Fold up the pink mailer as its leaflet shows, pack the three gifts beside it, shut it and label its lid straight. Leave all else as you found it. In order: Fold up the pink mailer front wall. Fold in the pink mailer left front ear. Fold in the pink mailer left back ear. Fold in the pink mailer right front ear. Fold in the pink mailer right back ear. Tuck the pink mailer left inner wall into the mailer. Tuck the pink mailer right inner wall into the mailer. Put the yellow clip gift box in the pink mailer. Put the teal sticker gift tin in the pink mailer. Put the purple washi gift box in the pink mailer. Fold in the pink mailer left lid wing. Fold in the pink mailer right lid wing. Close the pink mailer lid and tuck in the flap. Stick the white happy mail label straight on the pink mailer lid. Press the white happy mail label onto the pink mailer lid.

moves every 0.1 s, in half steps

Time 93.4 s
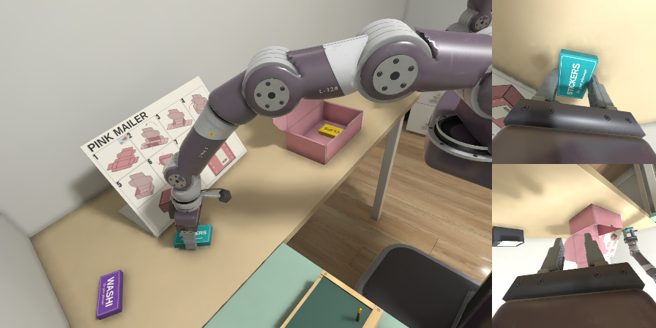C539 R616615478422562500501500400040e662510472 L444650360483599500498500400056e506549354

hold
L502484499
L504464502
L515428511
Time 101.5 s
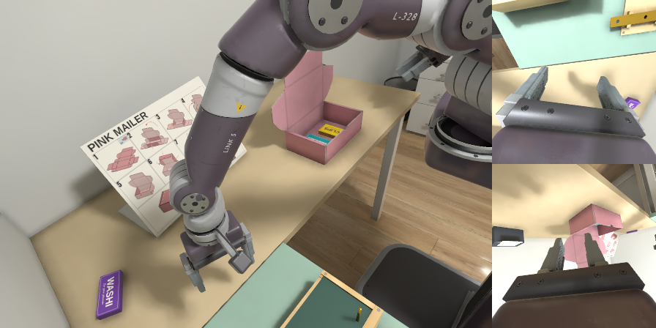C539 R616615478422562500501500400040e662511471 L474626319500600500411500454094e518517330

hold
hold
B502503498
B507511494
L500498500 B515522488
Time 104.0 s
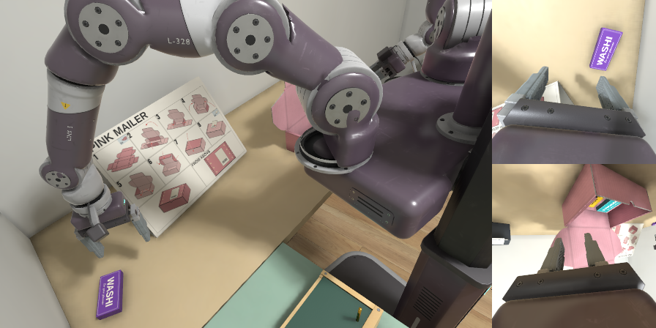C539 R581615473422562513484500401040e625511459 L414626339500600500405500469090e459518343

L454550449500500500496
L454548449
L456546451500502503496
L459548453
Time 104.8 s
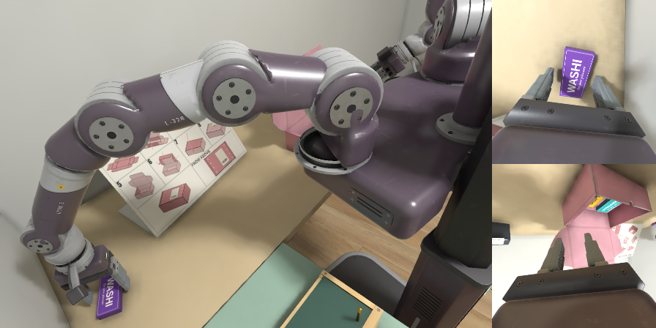C539 R581615473423562513484500401040e625511459 L401648325501600500405501470074e451546334

L503516500500500503496
hold
L503498500499500502496
hold
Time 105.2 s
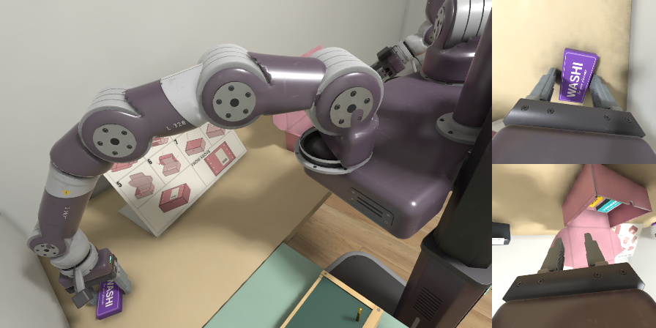C539 R581615473423562513484500401040e625511459 L401651325500600500405500470066e451547334

L500498500500500500496
hold
L501498498500500500496
hold
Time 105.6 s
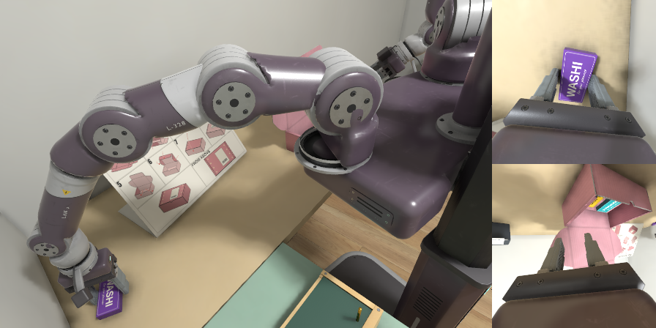C539 R581615473423562513484500401040e625511459 L401651325500600500405500470058e451547334

L503498500500500500496
hold
L503498500500500500496
hold
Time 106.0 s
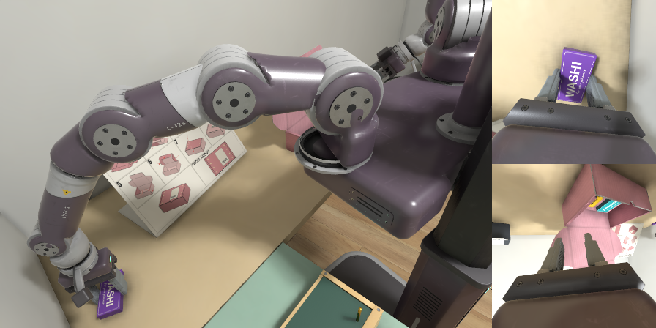C539 R581615473423562513484500401040e625511459 L401651325500600500405500470050e451547334

L501498498500500500496
hold
L501498498500500500496
hold
L503498500500500500506
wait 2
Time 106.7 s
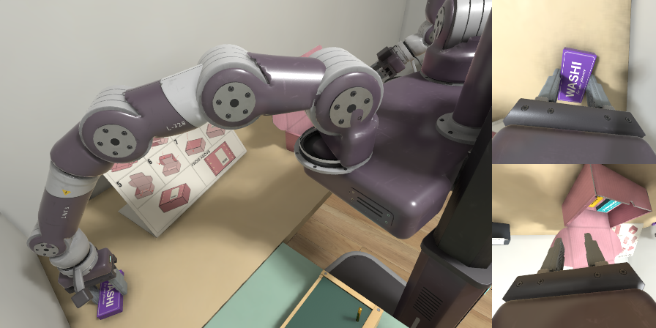C539 R581615473423562513484500401040e625511459 L401651325500600500405500470049e451547334

hold
L500484500
L503464503
L515424510
L531392522
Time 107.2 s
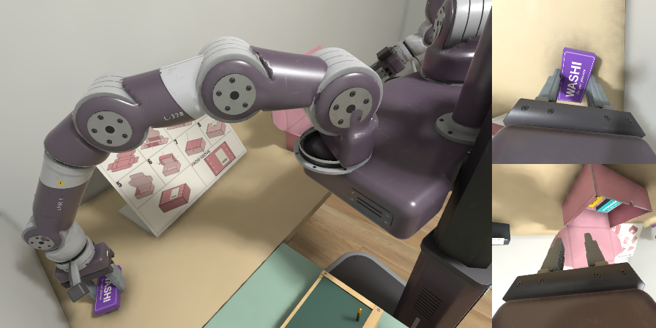C539 R580615473423562513484500401040e625511459 L402644326500600500405500470049e452540335

L554388539500496500500
L575410555501492498500
L591448569501488498500
L602480578501488498500
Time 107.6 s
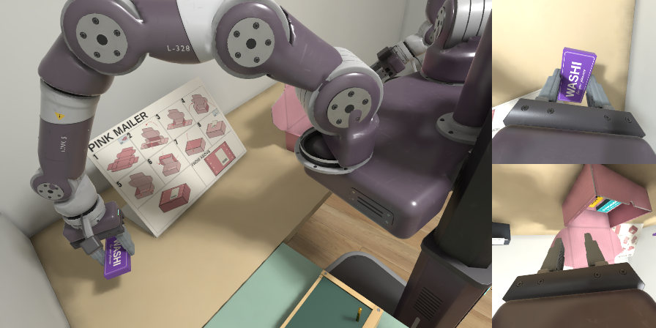C539 R581615473423562513484500401040e625511459 L415626337499600500406499465049e460517341

L608496584501488498500
L610498583503486497500
L610498583503486497500
L610498583501486498500
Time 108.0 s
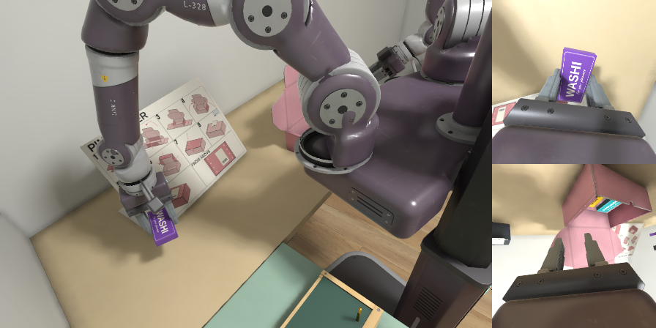C539 R581615473423562513484500401040e625511459 L437626354499600500410499457049e468507352

L610498583501488498500
L610498583501488498500
L610498583501486498500
L609500585501486498500
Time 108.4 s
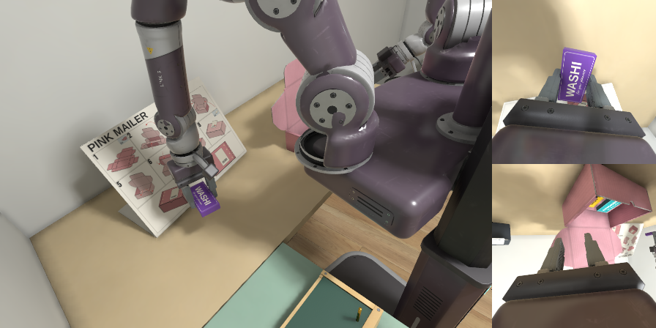C539 R581615473423562513484500401040e625511459 L459626371499600499414499448049e478502365

L609500585503488497500
L612498585503488497500
L613498583501486498500e573494574
Re501500498 L610498583501486498500e587500568
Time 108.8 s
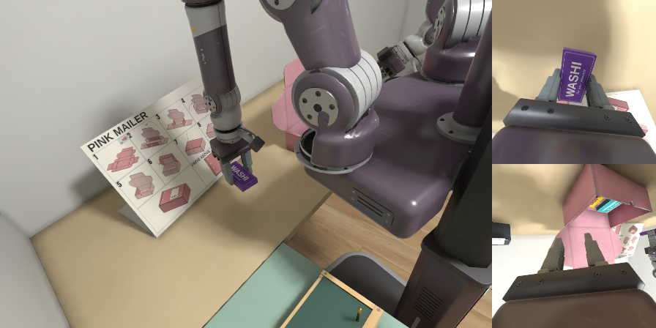C539 R581615473423562513484500401040e625511459 L482626388500600500420500441049e490501381

L609498585500488500500e592500562
Re502500501 L610498583500488500500e596502555
L609496585501486498500
L613500583501486498500
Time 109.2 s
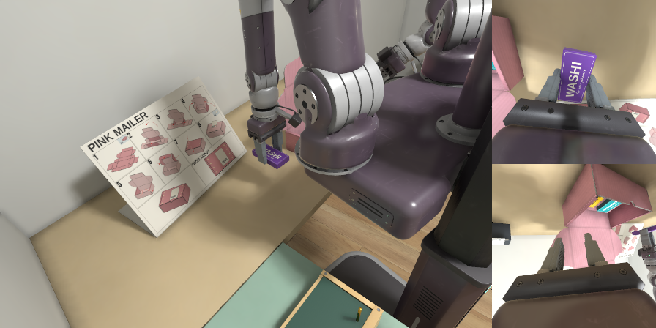C539 R581615474423562513484500401040e625511459 L503626406499600500425499433049e510501393

L611500586501486498500
L607500591501488498500
L601500594
L596502597
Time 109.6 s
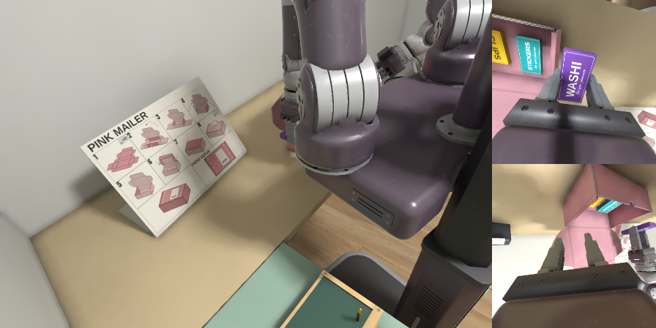C539 R581615473423562513484500401040e625511459 L525626424498600499431498428049e527504401

L590510597
L581526590
L555568562503500497500
L527602529
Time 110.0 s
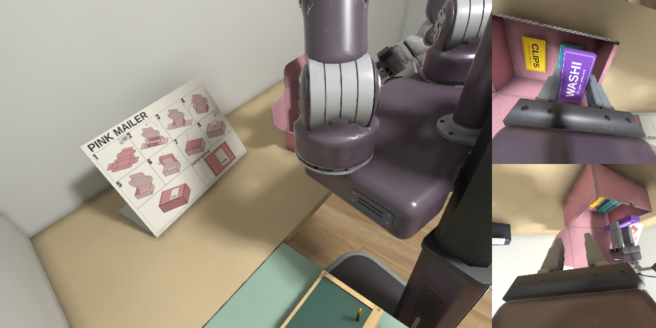C539 R581615473423562513484500401040e625510459 L539630441499600499431498428049e537515411

L506590508
L500554500
L500522497
hold
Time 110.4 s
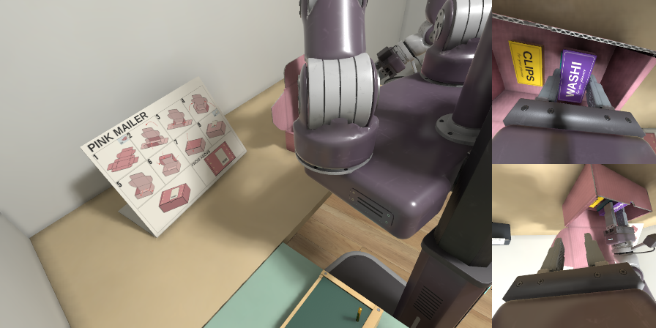C539 R581615473423562513484500401040e625510459 L541646443500600500431500428049e538526416

L500500500
hold
L498500499500500500490
hold
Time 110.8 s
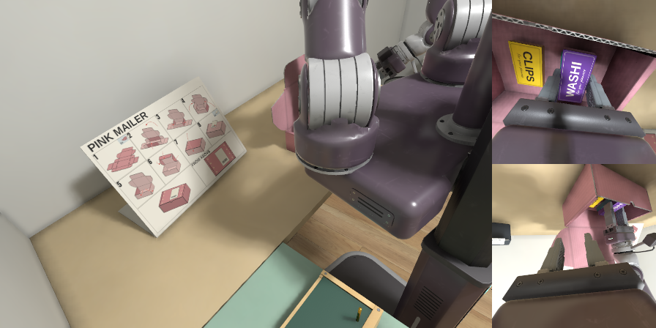C539 R581615473422562513484500401040e625511459 L541646444500600500431500428049e538526416

L500500497500500500514
hold
hold
hold
L500496497
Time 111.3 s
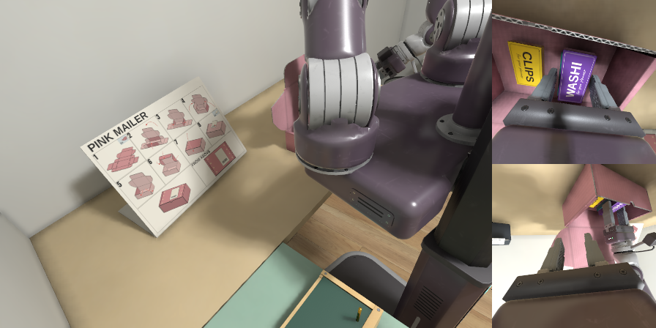C539 R581615473422562513484500401040e625511459 L541646443500600500431500428063e538526416

L500484497
L500468497
L498436499
L497412495
